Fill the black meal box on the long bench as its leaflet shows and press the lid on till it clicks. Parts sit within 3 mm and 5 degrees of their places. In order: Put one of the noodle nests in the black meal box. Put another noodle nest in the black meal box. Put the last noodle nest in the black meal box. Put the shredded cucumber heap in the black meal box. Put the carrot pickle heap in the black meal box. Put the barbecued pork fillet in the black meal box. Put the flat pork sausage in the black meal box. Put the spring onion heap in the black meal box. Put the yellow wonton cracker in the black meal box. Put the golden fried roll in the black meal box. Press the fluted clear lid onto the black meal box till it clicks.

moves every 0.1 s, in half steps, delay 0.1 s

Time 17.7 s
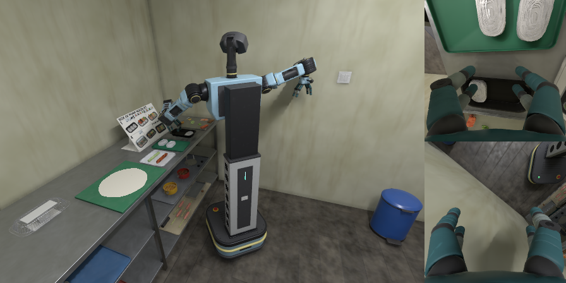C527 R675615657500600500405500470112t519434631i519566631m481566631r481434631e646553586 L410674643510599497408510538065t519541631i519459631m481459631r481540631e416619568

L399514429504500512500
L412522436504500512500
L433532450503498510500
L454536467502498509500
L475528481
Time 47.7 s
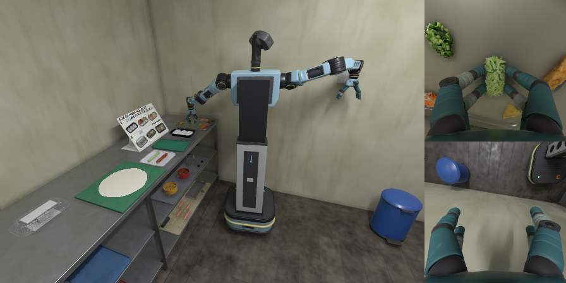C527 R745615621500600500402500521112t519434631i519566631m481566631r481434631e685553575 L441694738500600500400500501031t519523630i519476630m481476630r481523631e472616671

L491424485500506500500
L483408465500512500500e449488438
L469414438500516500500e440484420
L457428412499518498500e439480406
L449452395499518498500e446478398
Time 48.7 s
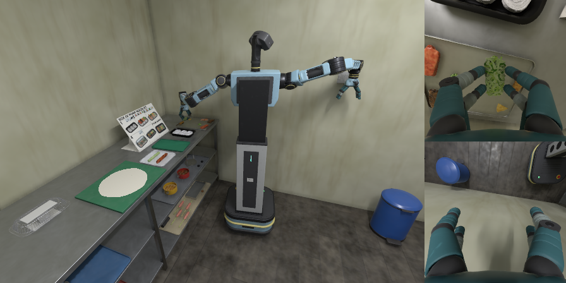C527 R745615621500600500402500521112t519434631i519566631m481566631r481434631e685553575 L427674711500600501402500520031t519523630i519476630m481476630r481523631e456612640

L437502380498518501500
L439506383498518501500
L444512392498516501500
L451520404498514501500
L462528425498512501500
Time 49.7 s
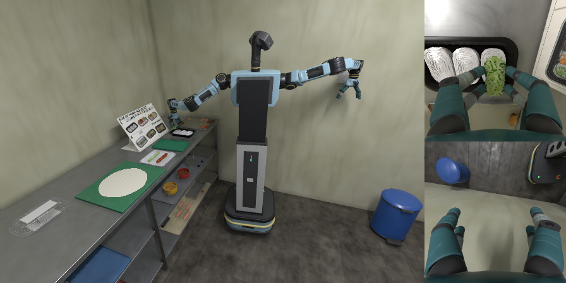C527 R745615621500600500402500521112t519434631i519566631m481566631r481434631e685553575 L410680677500600501407500538031t519523630i519476630m481476630r481523631e458613619

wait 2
L499500498
L500506500
L500518500
L501530502
L501538502
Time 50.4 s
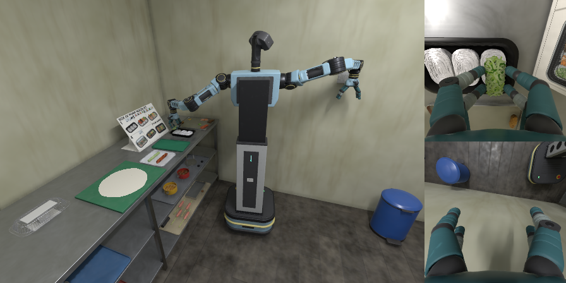C527 R745615621500600500402500521112t519434631i519566631m481566631r481434631e685553575 L410682677500600500407500538031t519523630i519476630m481476630r481523631e458613620

L498536501
L500530500
L500520500t500497499i500506499m500506499r500494498
L500512500500502500500t500499500i500499500m500499500r500499500
Lt500502500i500498500m500498500r500502500
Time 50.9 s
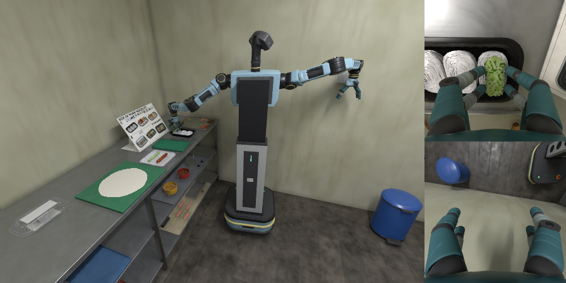C527 R745615621500600500402500521112t519434631i519566631m481566631r481434631e685553575 L410688677500600500407500538031t519524630i519476630m481476631r481523631e459615621

Lt500504500i500496500m500496500r500504500
hold
hold
Lt500501500r500502500
Lt500501500i500499500m500499500r500502500
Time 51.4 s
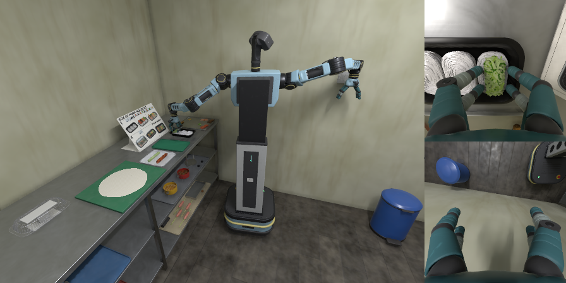C527 R745615621500600500402500521112t519434631i519566631m481566631r481434631e685553575 L410689677500600500408500539041t519528630i519471631m481471631r481529631e459615622

hold
Lm500499500
Lt500501500
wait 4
L501500502
hold
hold
hold
L500474500
L502450503500502500500
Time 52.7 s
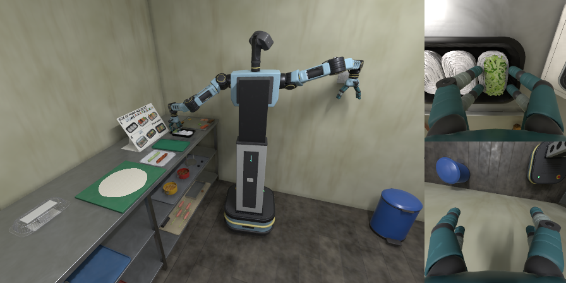C527 R745615621500600500402500521112t519434631i519566631m481566631r481434631e685553575 L410688677500600500408500539042t519529630i519471631m481471631r481529631e459615621

L515430519500516500500
L534426540500530500500t500503500i500497500m500497500r500503500
L551438562499540498500e490486513
L564458579499544498500
L570476587499546498500
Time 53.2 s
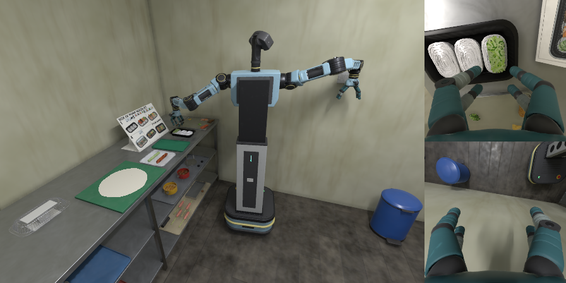C527 R745615621500600500402500521112t519434631i519566631m481566631r481434631e685553575 L417675686500600500417500556046t519532630i519469631m481469631r481531631e457611622

L574488592500548500500
L576494591500548500500
L577496592502546499500t500500501
L577498592502546499500
L575498593502546499500
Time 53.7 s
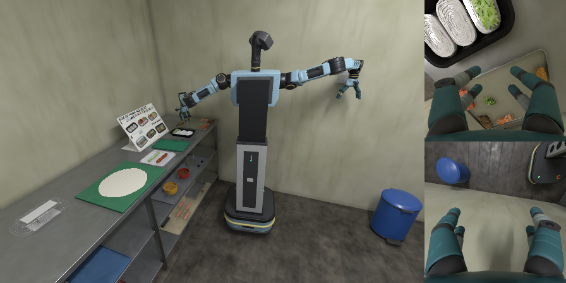C527 R745615621500600500402500521112t519434631i519566631m481566631r481434631e685553575 L431674703500600500437500578047t519532631i519469631m481468631r481532631e454609630

L575498593502548499500
L575498593502546499500e503486582
L574498592502546499500e512496584
L571498592502546499500e524510583
L571498592502546499500e535522584
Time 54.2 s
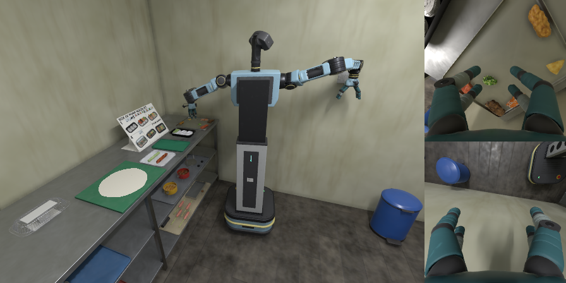C527 R745615621500600500402500521112t519434631i519566631m481566631r481434631e685553575 L448674724500600499470501595047t519532631i519469631m481468631r481532631e455606650

L573500593502546499500
L575504593502548499500
L577508595503548500500
L572518589503546500500
L565528581503542500500
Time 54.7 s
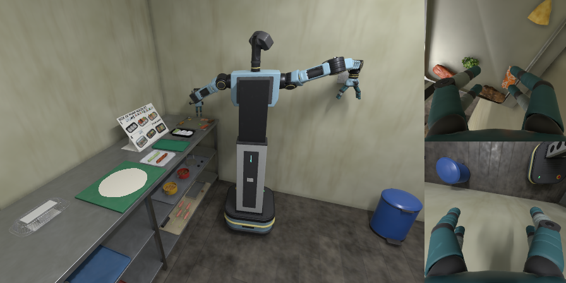C527 R745615622500600500402500521112t519434631i519566631m481566631r481434631e685553575 L463675743500600499503501600047t519532631i519469631m481468631r481532631e466612668

L550538560503536500500
L534542540503530500500
L518532519503520500500
hold
L501506502
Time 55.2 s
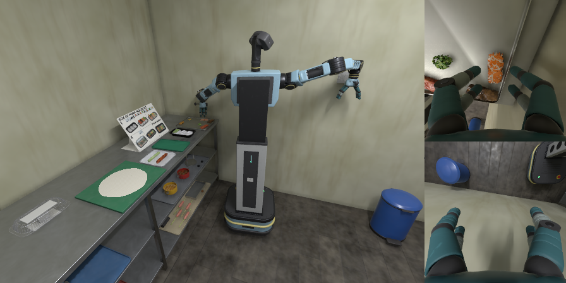C527 R745615621500600500402500521112t519434631i519566631m481566631r481434631e685553574 L470682752500600499522501598047t519532631i519469631m481468631r481532631e475614677

hold
hold
hold
L500510487
L500522477501502502500
L500534477
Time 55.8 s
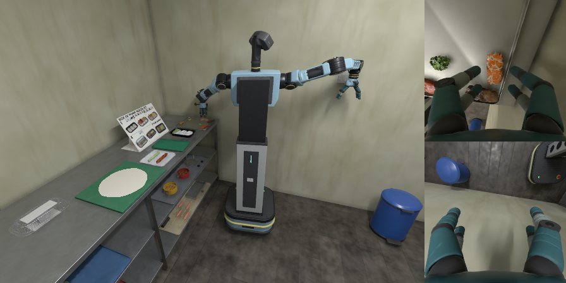C527 R745615622500600500402500521112t519434631i519566631m481566631r481434631e685553575 L470684751500600500522500597047t519532631i519469631m481468631r481532631e475615676

L498540484
L499538493
L499532496
hold
L499510498
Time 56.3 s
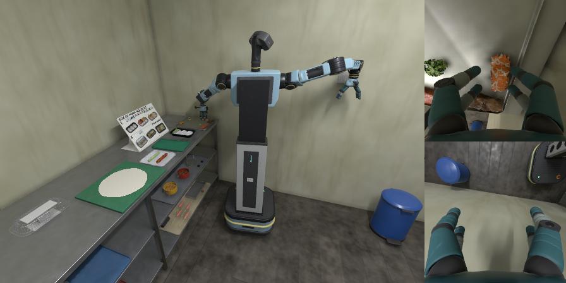C527 R745615622500600500402500521112t519434631i519566631m481566631r481434631e685553575 L470691749500600500523500597047t519532631i519469631m481468631r481532631e476617675

L499502498
hold
hold
L495500491
L494500482
L493498475500502497500
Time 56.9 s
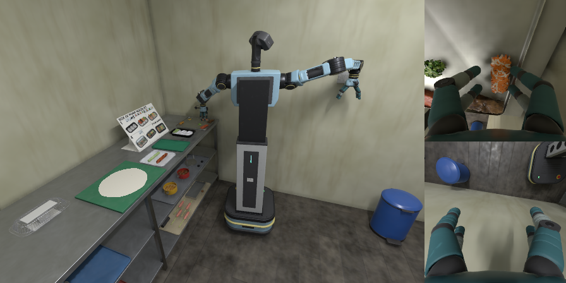C527 R745615621500600500402500521112t519434631i519566631m481566631r481434631e685553575 L470691748499600500523500597047t519532631i519469631m481468631r481532631e475617674

L492498471
L491498472
L494498476
L498492494
L503488513
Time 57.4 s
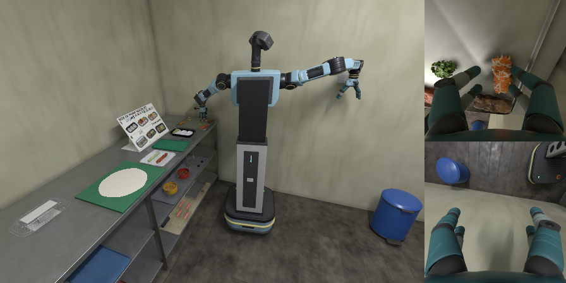C527 R745615621500600500402500521112t519434631i519566631m481566631r481434631e685553575 L469691743500600500524499597047t519532631i519469631m481468631r481532631e471617669

L504488518
hold
L501496504
hold
L499498498
